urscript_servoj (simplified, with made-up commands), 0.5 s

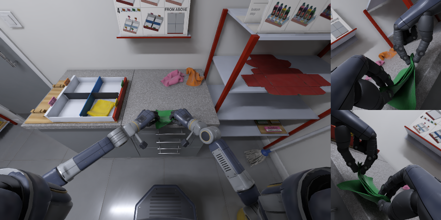R joints 86 19 -107 103 45 -31 -29, 487 -44 58, 42 33 -85, 65 54 53, 2, tips 16 38 123, 23 56 125, 6 55 125, -10 43 56, -22 42 50. L joints 73 42 -116 102 9 -11 30, 486 52 56, 45 -37 -81, -63 51 -58, 0, tips 15 -40 123, 23 -55 125, 6 -55 125, -10 -43 56, -22 -41 51. Torso joints 649. Base. Head 0 52. Camera 107 0 633, 61 0 -79, 0 -100 0
right: servoj([1.4952, 0.3338, -1.8692, 1.7985, 0.7898, -0.5388, -0.5070])
right: rq_move(249)
right: set_thumb([0.016, 0.038, 0.123])
right: set_index([0.023, 0.056, 0.125])
right: set_middle([0.006, 0.055, 0.125])
right: set_ring([-0.010, 0.043, 0.056])
right: set_little([-0.022, 0.042, 0.050])
left: servoj([1.2764, 0.7412, -2.0246, 1.7790, 0.1641, -0.1886, 0.5196])
left: rq_move(254)
left: set_thumb([0.015, -0.040, 0.123])
left: set_index([0.023, -0.055, 0.125])
left: set_middle([0.006, -0.055, 0.125])
left: set_ring([-0.010, -0.043, 0.056])
left: set_little([-0.022, -0.041, 0.051])
set_torso([0.649])
set_base([0.000, 0.000, 0.0000])
set_head([-0.0004, 0.9076])

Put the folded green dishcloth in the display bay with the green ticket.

right: servoj([0.9675, 0.3743, -1.3254, 1.8582, 0.5867, -0.8605, -0.2190])
right: rq_move(255)
right: set_thumb([0.017, 0.053, 0.118])
right: set_index([0.022, 0.047, 0.122])
right: set_middle([0.005, 0.048, 0.121])
right: set_little([-0.021, 0.041, 0.051])
left: servoj([1.0182, 0.9646, -1.8183, 1.8567, 0.4026, -0.4972, 0.5842])
left: rq_move(255)
left: set_thumb([0.017, -0.053, 0.118])
left: set_index([0.022, -0.048, 0.122])
left: set_middle([0.006, -0.047, 0.121])
left: set_little([-0.021, -0.041, 0.052])
set_base([0.000, 0.000, -0.0001])
